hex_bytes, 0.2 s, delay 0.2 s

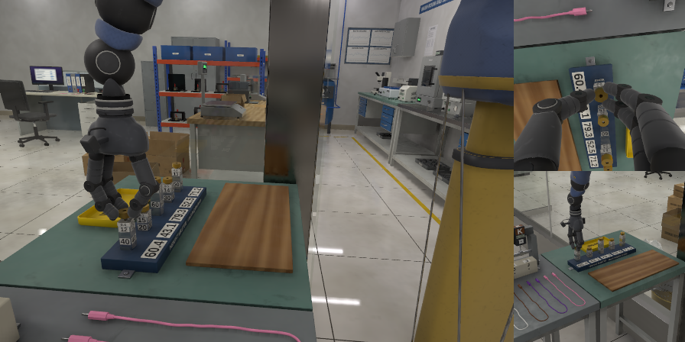R -246 260 557, -1 100 0, -97 -1 24, 12, tips 0 -18 176, 15 16 178, -15 16 178. Base. Camera 373, 1 31 95, 100 -3 0

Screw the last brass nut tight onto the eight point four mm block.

8038028087FC7F4B73FFF800800800800800800800800800800800800
